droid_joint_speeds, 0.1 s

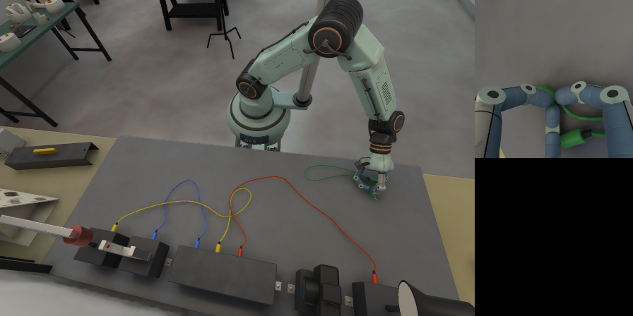R joints -68 34 108 102 -43 126, 304 464 7, 62 6 -79, -78 -7 -62, 8, tips 0 -11 130, 11 4 132, -12 5 132. Torso joints 205. Base. Camera 682 114 753, -51 -18 -84, -18 98 -9

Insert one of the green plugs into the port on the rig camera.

[0.00, -0.01, 0.00, 0.02, 0.00, -0.02, 1.00, 0.000, 0.000, 0.000, -0.012, -0.008, -0.013, 0.010, -0.008, -0.005, 0.000, 0.000, 0.000, 0.00]
